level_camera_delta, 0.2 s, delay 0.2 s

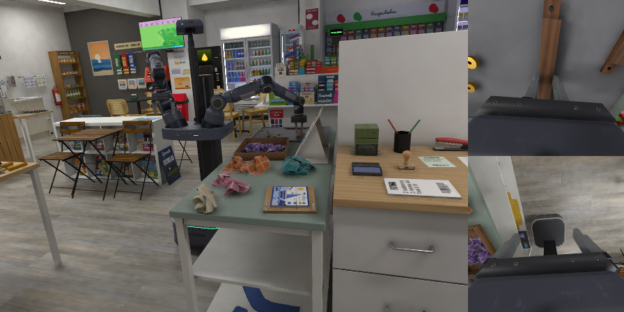R -433 270 1912, 0 100 0, -95 0 31, 110. L 435 543 2318, 0 100 0, 97 0 -25, 27. Base. Camera 576, -2 28 96, 100 8 0

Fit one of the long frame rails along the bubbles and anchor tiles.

R500500500 L494459482500500500492
